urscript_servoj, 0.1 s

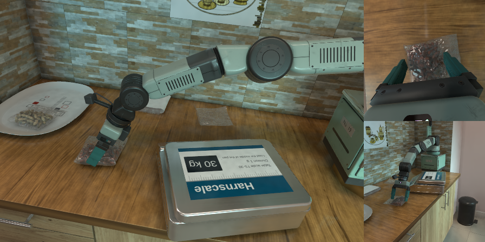R joints 88 93 27 24 -34 37 -170, 93 -805 851, 6 -48 -88, -99 -12 0, 94. Camera 641 -520 1344, -84 -8 -54, -15 99 9
servoj([1.5438, 1.6161, 0.4633, 0.4270, -0.5979, 0.6476, -2.9722])
rq_move(0)

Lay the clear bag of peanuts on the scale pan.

servoj([1.5285, 1.6630, 0.4774, 0.3454, -0.5883, 0.6714, -3.0039])
